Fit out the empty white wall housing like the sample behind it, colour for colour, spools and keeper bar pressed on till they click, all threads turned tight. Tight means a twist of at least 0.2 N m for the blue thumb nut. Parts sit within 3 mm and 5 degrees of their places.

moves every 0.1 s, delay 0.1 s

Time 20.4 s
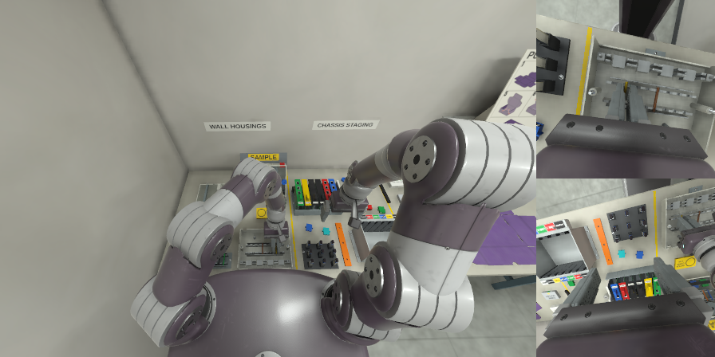C551 R558653328499600500400499500094e552540287 L509706319502591458400501497010e492591321 E500552

hold
L500492499
L498484499
L488476497
L475473496
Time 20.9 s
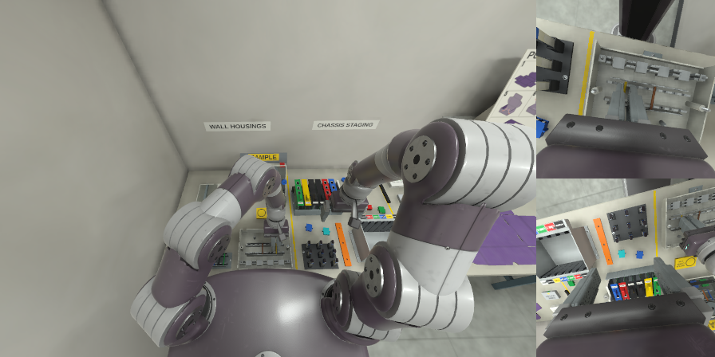C551 R558653328499600500400499500094e552540287 L509702319502591458400501497010e492588320 E500552

L462480494
L452489492
L448493492500500501500
L447494492
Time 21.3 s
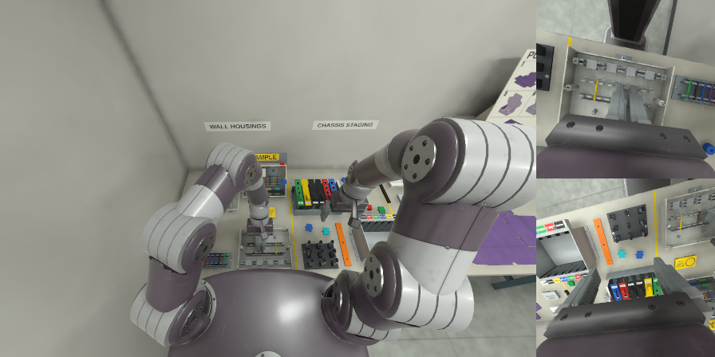C551 R558653328499600500400499500094e552540287 L492694317502591459400501496010e481578320 E500552

L447496491
L447499491499501502500
L447502491
L448506491
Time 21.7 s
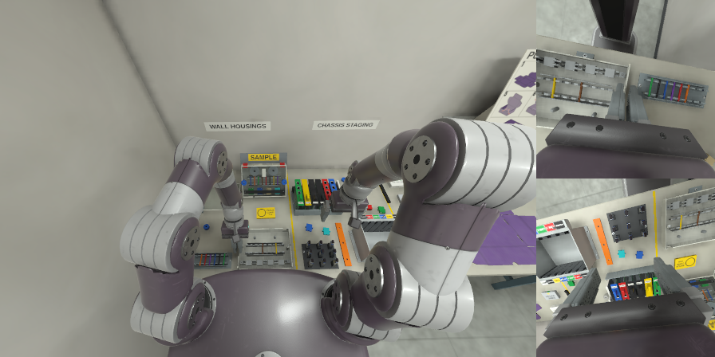C551 R558653328499600500400499500094e552540287 L469693314502591458400500496010e466575322 E500552

L449508492
L448509492
L448510491
L451511491
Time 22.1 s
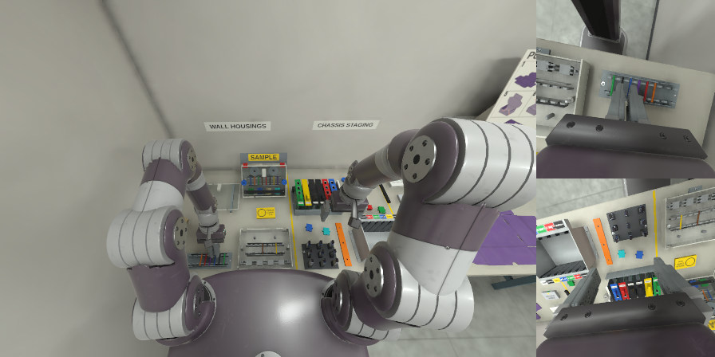C551 R559653328499600500400499500094e552540287 L447697311502591458400500496010e449577323 E500552

L463511494
L476511496501501502500
L488508498
hold
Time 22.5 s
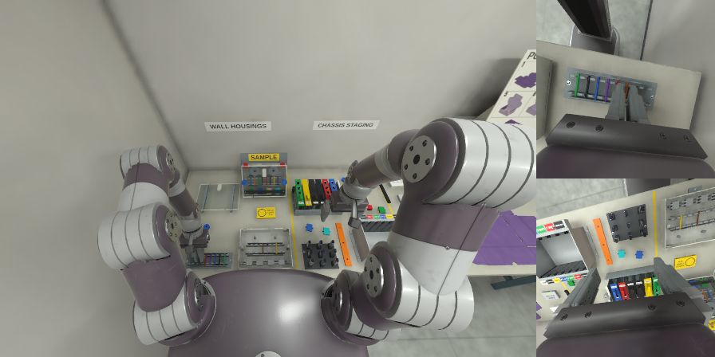C551 R559652328499600500400499500094e553540287 L433702308501591458400499497010e435581323 E500552

hold
L500500499
hold
hold
L500499499
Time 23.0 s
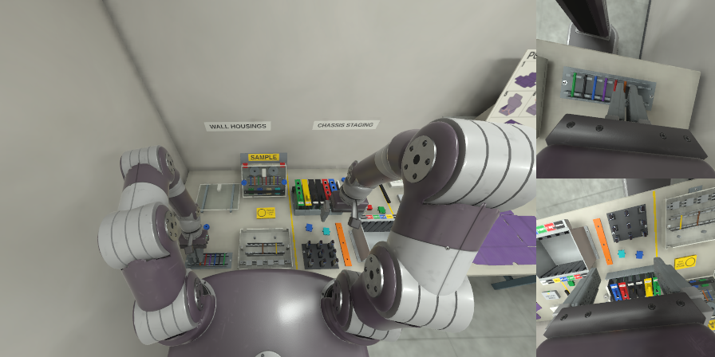C551 R559652328499600500400499500094e553540287 L432703309500591458400498497010e435582323 E500552

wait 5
L501499499
hold
hold
hold
L500506498
